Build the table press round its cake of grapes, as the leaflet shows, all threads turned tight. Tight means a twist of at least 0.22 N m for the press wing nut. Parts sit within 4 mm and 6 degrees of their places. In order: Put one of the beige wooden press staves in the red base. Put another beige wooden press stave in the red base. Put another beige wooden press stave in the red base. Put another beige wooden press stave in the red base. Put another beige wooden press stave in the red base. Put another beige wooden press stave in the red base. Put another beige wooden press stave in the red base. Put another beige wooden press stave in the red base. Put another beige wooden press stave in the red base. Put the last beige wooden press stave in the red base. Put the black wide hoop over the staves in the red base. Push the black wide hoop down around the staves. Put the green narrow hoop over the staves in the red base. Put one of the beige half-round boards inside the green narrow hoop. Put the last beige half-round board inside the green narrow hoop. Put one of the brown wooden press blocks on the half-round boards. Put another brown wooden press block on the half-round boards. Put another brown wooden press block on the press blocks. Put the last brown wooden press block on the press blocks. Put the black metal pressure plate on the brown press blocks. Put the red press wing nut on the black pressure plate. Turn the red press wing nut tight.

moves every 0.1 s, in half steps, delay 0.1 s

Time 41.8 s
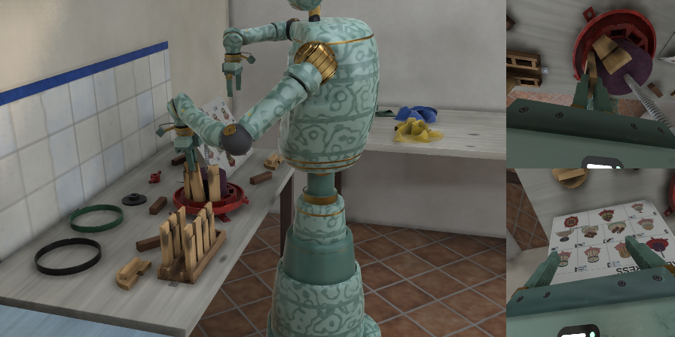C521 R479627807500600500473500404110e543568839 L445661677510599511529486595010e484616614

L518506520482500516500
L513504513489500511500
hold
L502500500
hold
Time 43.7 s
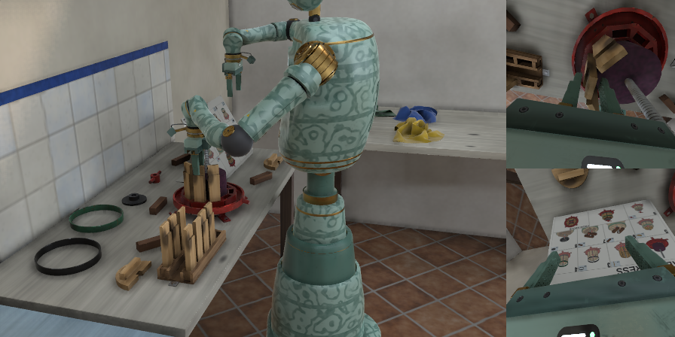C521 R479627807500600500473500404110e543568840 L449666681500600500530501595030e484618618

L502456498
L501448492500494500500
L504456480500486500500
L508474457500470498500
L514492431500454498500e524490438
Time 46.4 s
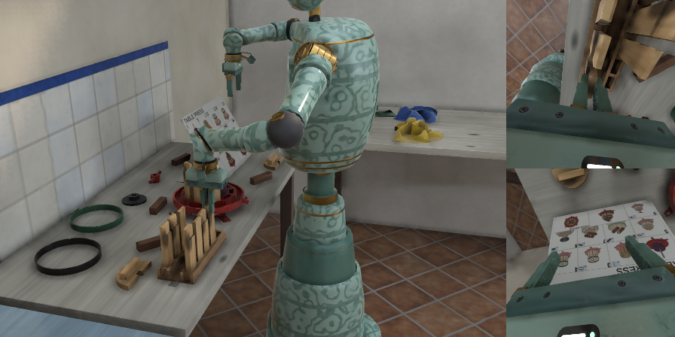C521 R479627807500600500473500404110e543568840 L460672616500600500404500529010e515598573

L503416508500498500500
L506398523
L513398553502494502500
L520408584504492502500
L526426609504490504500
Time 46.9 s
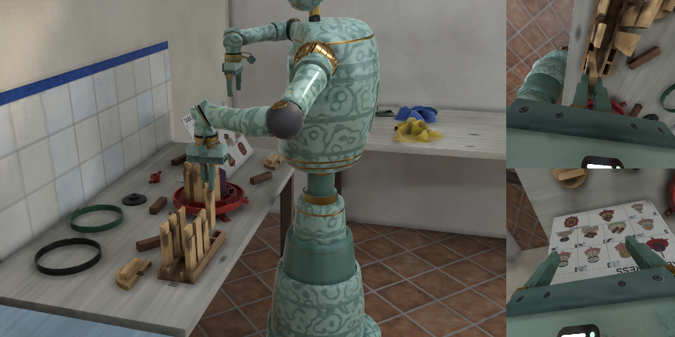C521 R479627807500600500473500404110e543568840 L462652622499600501404499527010e514591571

L527438623504488504500
L529442627506486505500
L529442627505486507500
L530442629505486507500
L531444627503488506500e392480603
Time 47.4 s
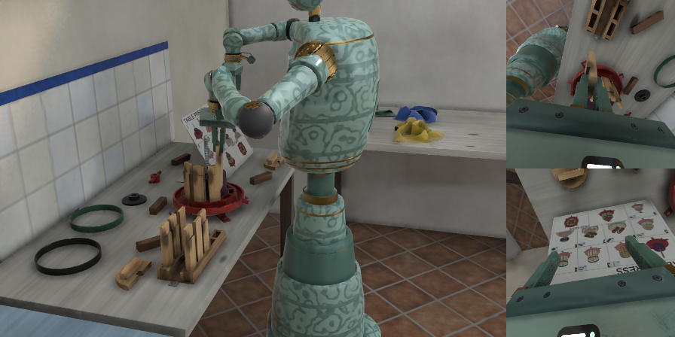C521 R479627807500600500473500404110e543568839 L469635653493600504401493515010e494593583

L530446629503486506500e397466619
L529450627503486506500e408452628
L525472617503488506500e431460622
L525502599504490504500e456490604
L519544576504490502500e483538581
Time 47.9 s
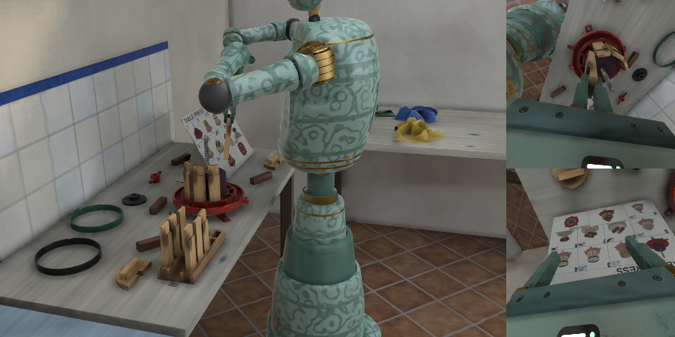C521 R479627807500600500473500404110e543568839 L476623686487599505401486504010e470584613

L511580551504494502500e506576547
L506612527e529606517
L503624508504498500500e547618492
L502614500e552604485
L502588498e543574486
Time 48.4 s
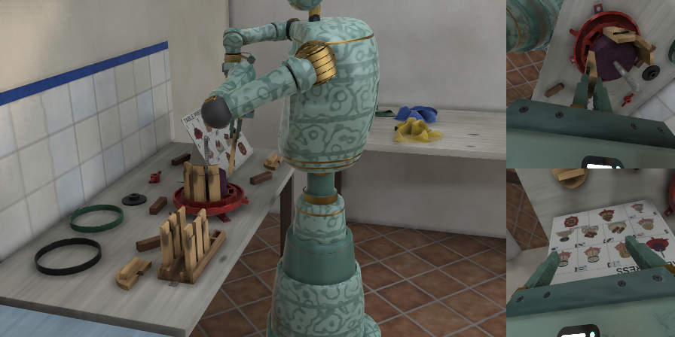C521 R479627807500600500473500404110e543568839 L479644698485599506401485499010e472602625

L500556498e531546491
L500532498
L500514498
hold
hold
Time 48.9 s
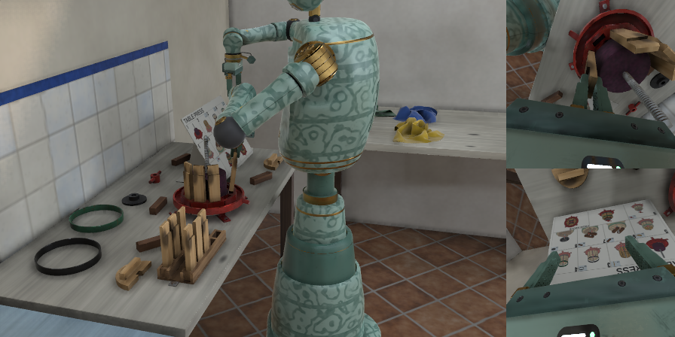C521 R479627807500600500473500404110e543568840 L479658698484599507401484499010e479614623

hold
L496504504
L491510509
L493510507
L498508502
L507504495
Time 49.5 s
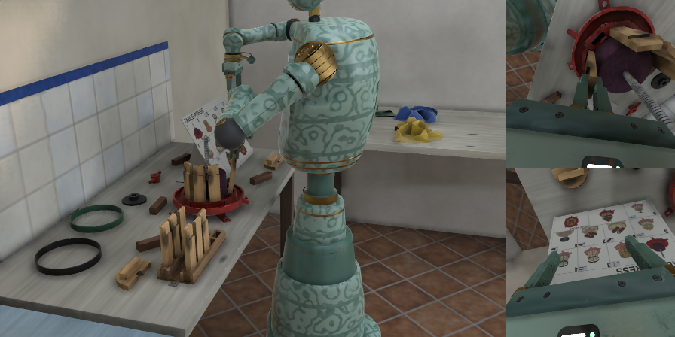C521 R479627807500600500473500404110e543568840 L478660699485599506401485498010e479615624

L511500489
L500502496499500492500
L486504505493498483500
L475508510490498477500
L475508512490500479500
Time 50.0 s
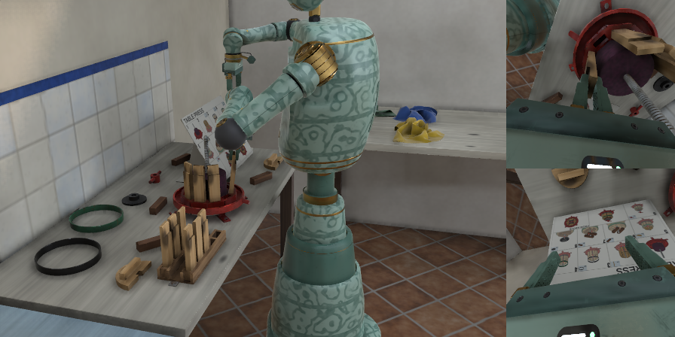C521 R479627807500600500473500404110e543568840 L477661699490599505401490498010e479614624

L483504509495500488500
L494500503498500496500
hold
hold
L500508500
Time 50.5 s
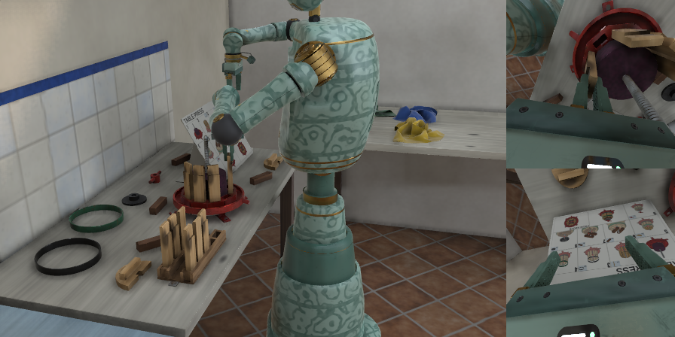C521 R479627807500600500473500404110e543568840 L474662700500600501400500498010e477613628

L500518500
L500518500
L500512500500500500520
hold
hold
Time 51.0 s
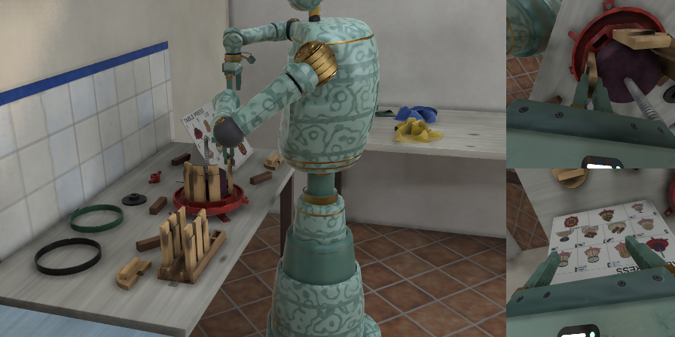C521 R479627807500600500473500404110e543568839 L473666700500600500400500498015e478615628

hold
hold
hold
hold
hold
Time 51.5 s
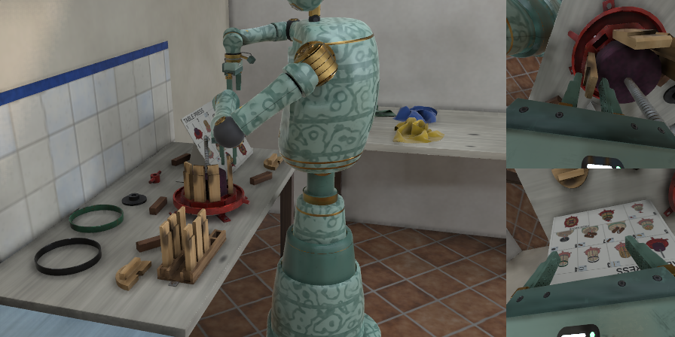C521 R479627807500600500473500404110e543568840 L473666701500600500400500498030e478615628

L500480500
L500456498
L499438492e478462494
L494436481500502500500e479460484
L486454459500504500500e492470461
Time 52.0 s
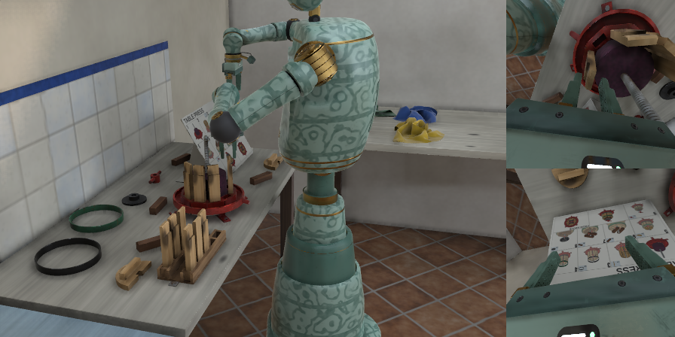C521 R479627807500600500473500404110e543568839 L473658700500600501400500498030e475610627

L478478432500506498500e510484437
L469500405500510498500e528496412
L460512386500512500500e543500400
L457516378498512500500e553500398
L455514373498512500500e561496405
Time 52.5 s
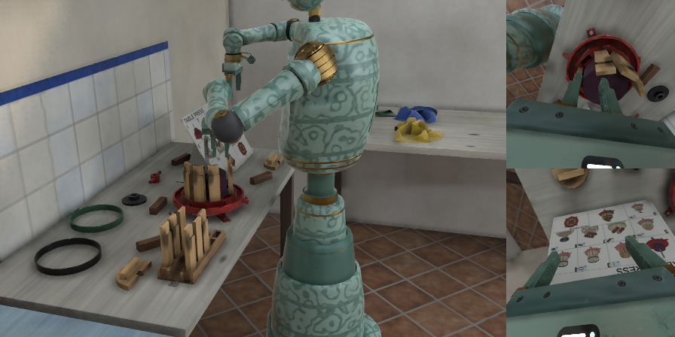C521 R479627807500600500473500404110e543568840 L466653681501600501400500505030e480606609

L455516373500512500500
L455516373500514502500
L453516373498514502500
L453514373498514502500
L453514373500512500500
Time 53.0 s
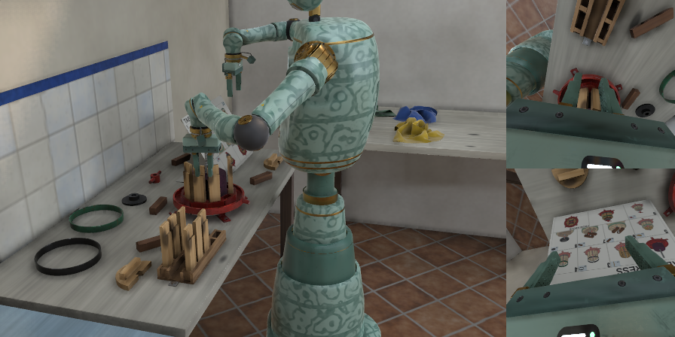C521 R479627807500600500473500404110e543568840 L454657647500600501401500517030e496603587

L455514375500512500500
L458514384500512502500
L463514396498512502500
L475518425498508502500
L482526454500504502500
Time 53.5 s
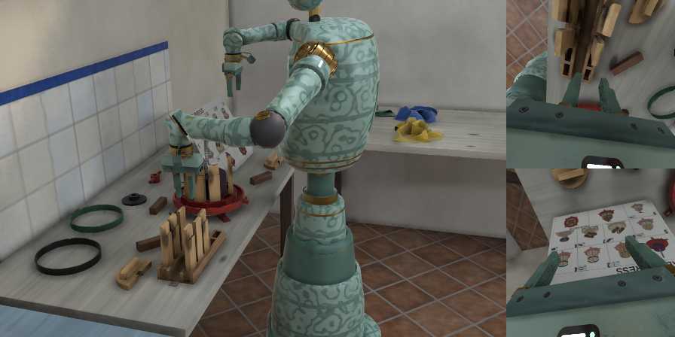C521 R479627807500600500473500404110e543568840 L443661615501600500404500527030e505598578

L492542479
L497552494
L502542502
L502524502498502500470
L502510500
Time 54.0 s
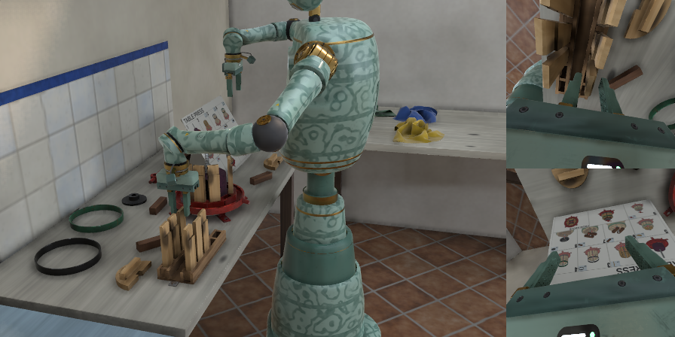C521 R479627807500600500473500404110e543568839 L441671609500600500404500529030e506602579

L500504500500500500500
L500500500
hold
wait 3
L500502500
hold
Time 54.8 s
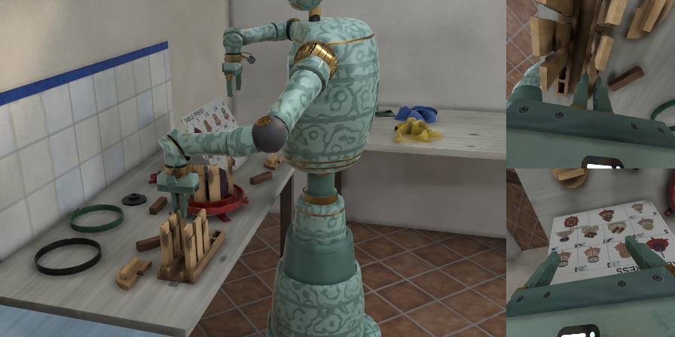C521 R479627807500600500473500404110e543568840 L441673609500600500404500530010e505603580

hold
L502480500
L502456502
L499440510500498500500
L498436524500496498500
L493434554500494496500
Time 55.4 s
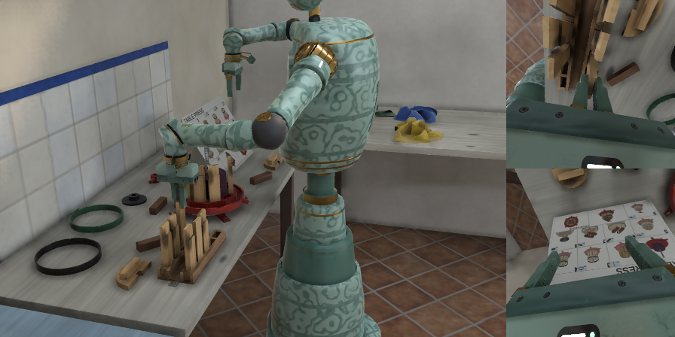C521 R479627807500600500473500404110e543568840 L441664611500600500404500529010e505600578

L488434583501492494500
L487430601501490494500
L486424613501488494500
L487422615501488494500
L487422615503488494500
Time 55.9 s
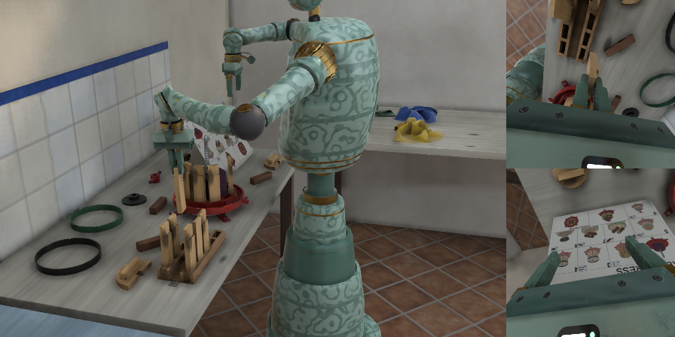C521 R479627807500600500473500404110e543568839 L438645635505600500402505520010e492596586

L485422615503488494500
L485422615503488492500
L485420617503488494500
L485422615503486494500
L485422617503486494500e451446598
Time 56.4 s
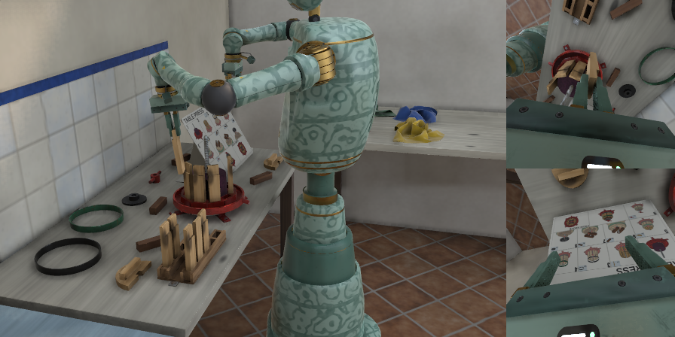C521 R479627807500600500473500404110e543568839 L434624666510599503401510510010e474584605

L486428613503488494500
L486450605502490496500
L487480593502490498500
L491524572502492498500
L494564548504494498500
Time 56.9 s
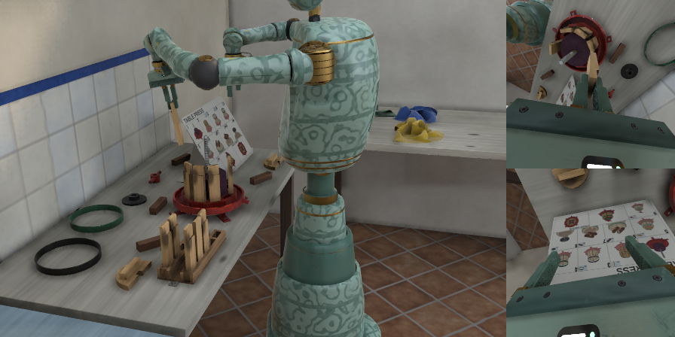C521 R479627807500600500473500404110e543568839 L430612693515599505401515500010e464572631

L498602524
L499626508
L500638500
L500634498
L502614498
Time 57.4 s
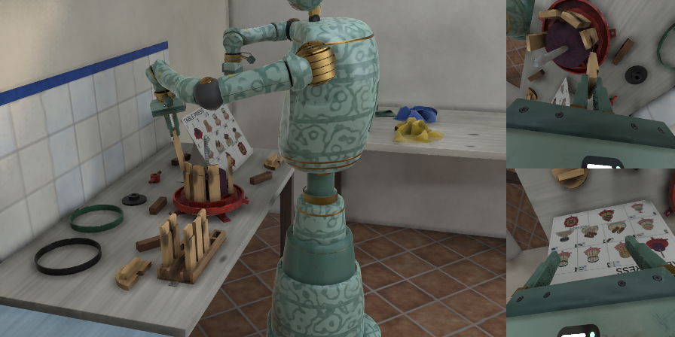C521 R479627807500600500473500404110e543568840 L429641698516598507401516498010e466588638

L502588496
L500556496
L500530496
L500510498
hold
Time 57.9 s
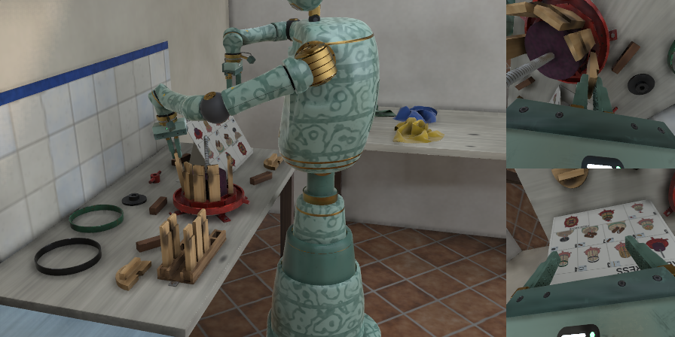C521 R479627807500600500473500404110e543568839 L429658698515599507401516498010e469600640

hold
L508508501
L514514501500502500500
L512514501
L502508498
L495502493
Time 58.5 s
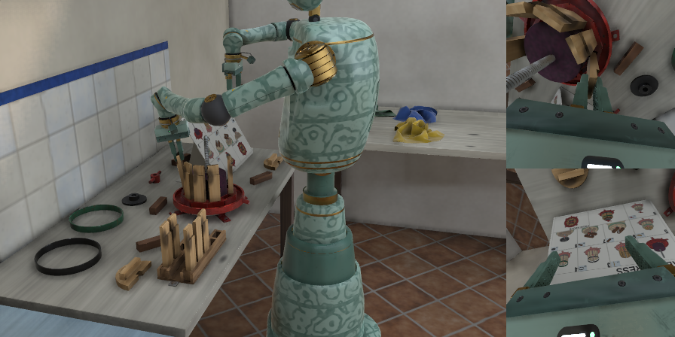C521 R479627807500600500473500404110e543568840 L431660698515599507401516499010e470601639

L491500489500500502500
L502502496497500510500
L518504506492500517500e507514487
L525508510490502523500
L525508510490502519500
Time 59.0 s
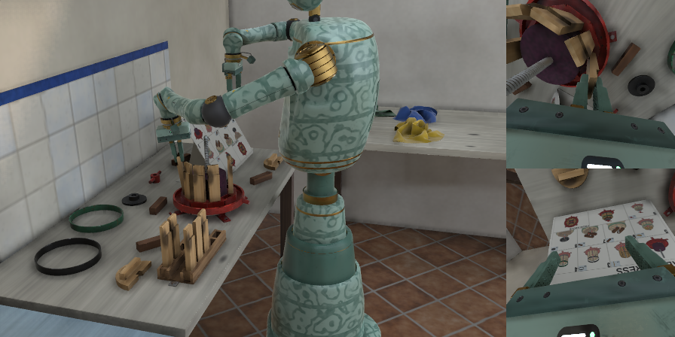C521 R479627807500600500473500404110e543568839 L432661698509599505400509498010e470603637

L517504508495500512500
hold
L502500500
hold
L502500500
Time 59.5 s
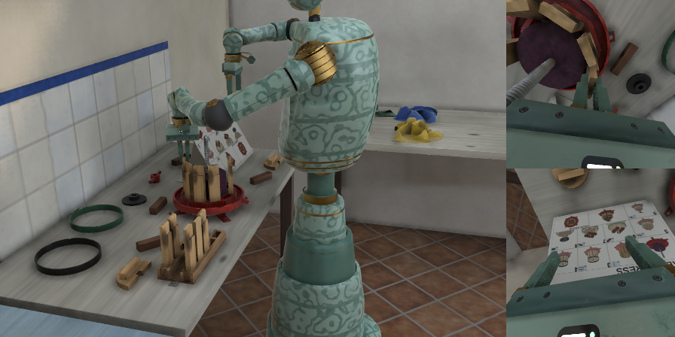C521 R479627807500600500473500404110e543568839 L435662699500600500400500499010e471604636

L502508500
L502518500
L502518500
L502512500500500500520
hold
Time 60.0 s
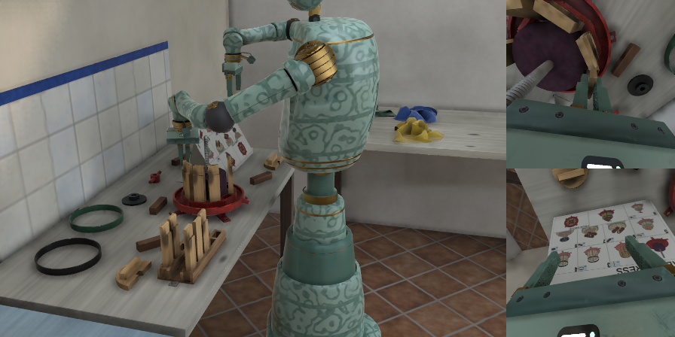C521 R479627807500600500473500404110e543568840 L435666700500600500400500499012e472606637

hold
L500500500
hold
hold
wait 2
L500478500
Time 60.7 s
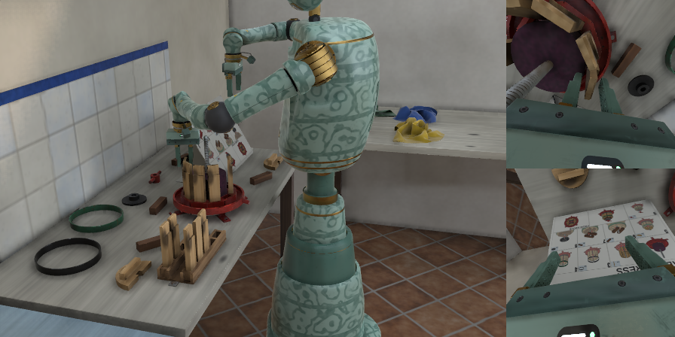C521 R479627807500600500473500404110e543568840 L435666700500600500400500499030e472606637

L500456498
L503440492
L506438480500502500500
L510454453500504500500
L517480427498508498500
